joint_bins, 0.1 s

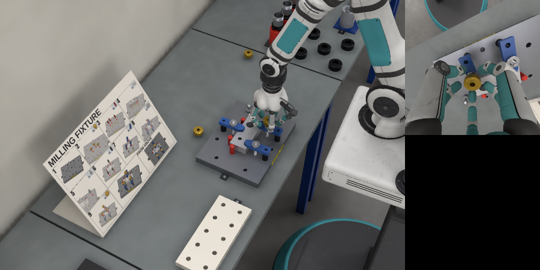R joints 5 20 138 0 21 -14, 403 -26 104, 0 0 -100, 99 16 0, 48, tips 0 -32 146, 31 -10 147, 19 26 147, -19 26 146, -30 -10 147. Torso joints 772. Base. Camera 18 1176 1497, 30 -58 -76, -90 -44 -2

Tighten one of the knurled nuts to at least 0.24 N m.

128 128 128 128 128 87 78 128 128 128 128 128 128 128 128 128 128 128 128 128 128 128 128 128 128 128
